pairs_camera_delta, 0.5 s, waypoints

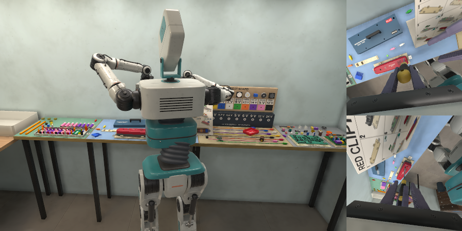R -78 -93 1530, -68 73 10, 24 35 -91, 44. L -188 -56 1510, -3 93 35, 97 11 -21, 35. Base. Camera 712, 2 -93 -35

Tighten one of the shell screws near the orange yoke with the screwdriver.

R: position x=+0 y=+0 z=+1 rotation rx=+0.0 ry=+0.1 rz=+0.0 | L: position x=-5 y=+3 z=+5 rotation rx=-1.4 ry=+42.8 rz=+16.1 grip=-34
